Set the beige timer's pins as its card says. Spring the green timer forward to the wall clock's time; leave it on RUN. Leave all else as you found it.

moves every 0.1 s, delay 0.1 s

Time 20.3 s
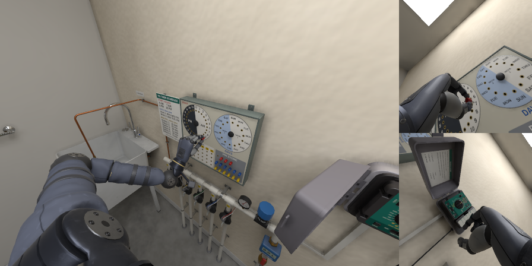C531 R613617246568532566496412547011t515528625i516564625m506544575r490540566l479539560e548610131 L499580383562500578500600500001t515466624i516443625m506456564r490458557l478459551e401572323 E538530

L494465518
L500478517r500499499
L505491514
L505498508
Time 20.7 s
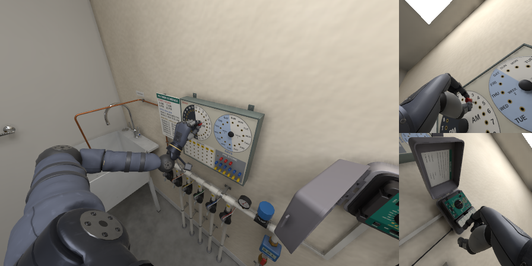C531 R613617246568532566496412547011t515528625i516564625m506544575r490540566l479539560e548610131 L499570390562500578500600500001t515466624i516443625m506455563r490457556l478458551e400568323 E538530

hold
hold
hold
hold
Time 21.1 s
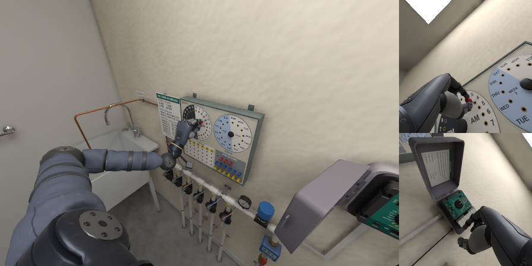C531 R613617246568532566496412547011t515528625i516564625m506544575r490540566l479539560e548610131 L499570391562500578500600500001t515466624i516443625m506455563r490457556l478458551e400569324 E538530

L501500501
L502500502
L503500504
L505500506
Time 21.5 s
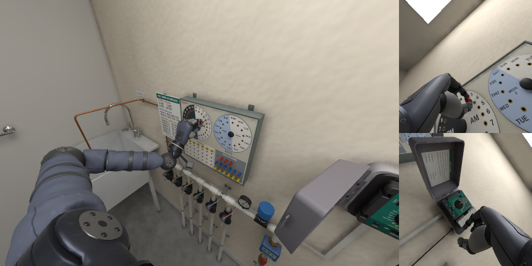C531 R613617246568532566496412547011t515528625i516564625m506544575r490540566l479539560e548610131 L500570391562500578500600500001t515466624i516443625m506455563r490457556l478458551e401570324 E538530

L508500509e507504506
L509500511e509506507
L507500509
L505500505t501492497i501508497
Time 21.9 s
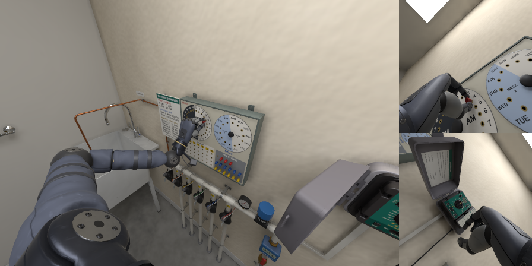C531 R613617246568532566496412547011t515528625i516564625m506544575r490540566l479539560e548610131 L503570395562500578501600500001t515466624i516443625m506455563r490457556l478458551e403572326 E538530

L502500503t500497499i500503499
L501500501t500501500i500499500
Lt500502500i500498500
Lt500504500i500497500
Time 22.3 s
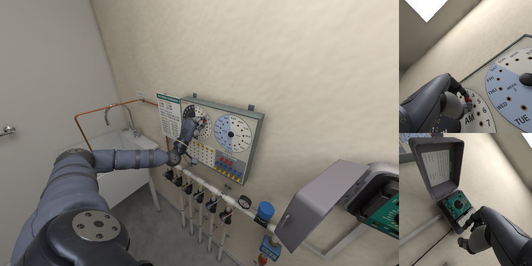C531 R613617246568532566496412547011t515528625i516564625m506544575r490540566l479539560e548610132 L504570396562500578500600500003t515467624i516442626m506455563r490457556l478458551e405573327 E538530

L501500501t500504500i500496500
Li499495500m500501505r500500503l500501504
L499500499i499495500m500501504r500501503l500501503
L493500491m500501508r500502507l501502506
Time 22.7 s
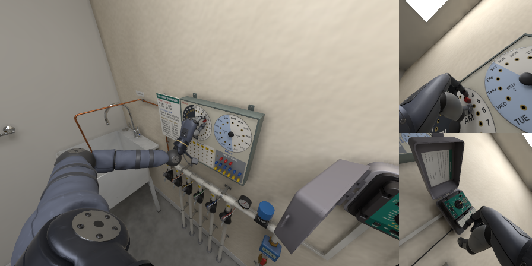C531 R613617246568532566496412547011t515528625i516564625m506544575r490540566l479539560e548610132 L504570396562500578500600500009t515471624i516437625m507456565r490458557l478459553e405573327 E538530

L488502483r500501503l500501503
L491510478m500499504r500500502l500500503
L498522476m500500502r500500502l500500502
L509535479m500500502l501501503
